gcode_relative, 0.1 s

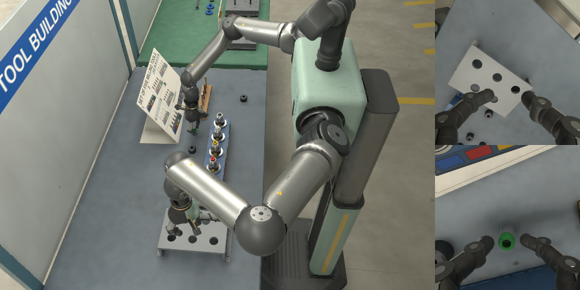R 543 -333 39, 0 1 -100, -27 -96 -1, 30, tips 0 -25 145, 23 100 132, 0 23 147, -23 103 129. L 452 350 315, 1 0 -100, 85 52 1, 32, tips 0 26 145, 23 -103 129, 0 -24 146, -23 -102 129. Base. Camera 259 891 1346, 9 -65 -75, -99 -9 -5

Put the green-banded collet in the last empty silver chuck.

T1 G91 G1 X0.0 Y0.0 Z0.0 A0.0 B0.0 C0.0 S19.2
T1 M100 (middle) 0.0 -1.1 0.0
T2 G91 G1 X0.0 Y0.0 Z0.0 A0.0 B0.0 C0.0 S32.3
